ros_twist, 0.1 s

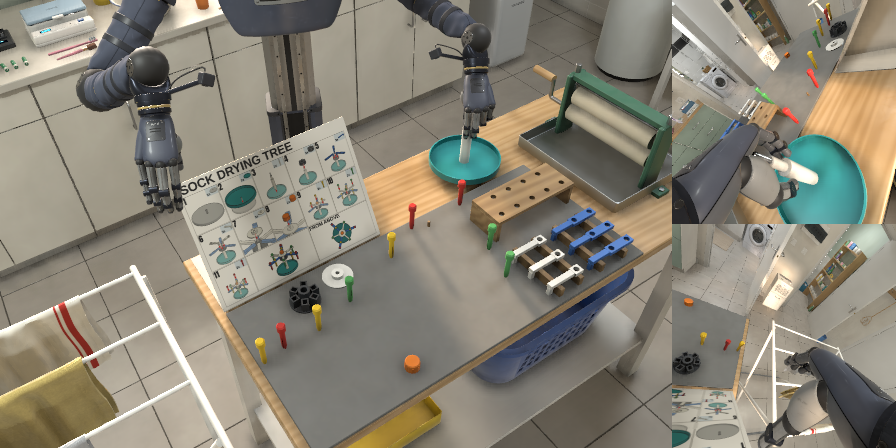R 545 -241 1195, 0 0 -100, 100 0 0, 96, tips 15 -12 123, 21 106 124, 4 106 125, -13 107 122, -28 104 102. L 204 435 986, -1 -1 -100, -99 12 1, 32, tips 15 -24 124, 23 -71 126, 6 -70 125, -10 -41 65, -22 -40 59. Base. Camera 1489 -6 1984, -71 5 -71, 12 99 -5

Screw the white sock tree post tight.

right_twist: {linear: {x: 0.000, y: 0.000, z: 0.000}, angular: {x: 0.00, y: 0.00, z: 0.00}}
right_gripper: {position: 0.096}
right_thumb: {thumb_x: 0.000, thumb_y: 0.000, thumb_z: 0.000}
right_index: {index_x: 0.000, index_y: 0.000, index_z: 0.000}
right_middle: {middle_x: 0.000, middle_y: 0.000, middle_z: 0.000}
right_ring: {ring_x: 0.000, ring_y: 0.000, ring_z: 0.000}
right_little: {little_x: 0.000, little_y: 0.000, little_z: 0.000}
left_twist: {linear: {x: -0.003, y: 0.000, z: 0.001}, angular: {x: 0.01, y: -0.01, z: 1.77}}
left_gripper: {position: 0.032}
left_thumb: {thumb_x: 0.000, thumb_y: 0.000, thumb_z: 0.000}
left_index: {index_x: 0.000, index_y: 0.000, index_z: 0.000}
left_middle: {middle_x: 0.000, middle_y: 0.000, middle_z: 0.000}
left_ring: {ring_x: 0.000, ring_y: 0.000, ring_z: 0.000}
left_little: {little_x: 0.008, little_y: 0.010, little_z: 0.008}
cmd_vel: {linear: {x: 0.000, y: 0.000}, angular: {z: 0.00}}
